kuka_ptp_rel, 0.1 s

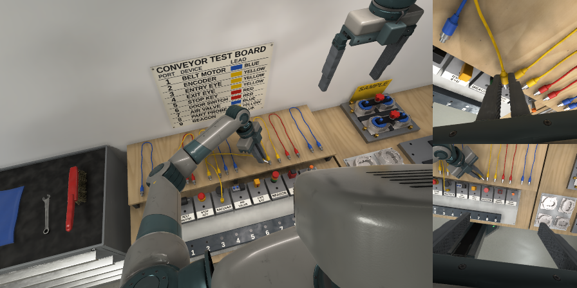R joints 108 52 -67 119 -60 115 -104, 444 -277 1448, 0 0 -100, 0 -100 0, 128. L joints 51 6 -67 79 72 -87 113, 524 -124 981, -28 -34 -89, 77 -64 1, 14. Torso joints 936. Base. Camera 78 122 1861, 54 -7 -84, -23 -97 -6

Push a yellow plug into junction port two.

L: PTP_REL {A1 2.87, A2 -0.21, A3 -1.30, A4 2.13, A5 0.32, A6 -3.00, A7 -0.04}
L: GRIP(0.3)
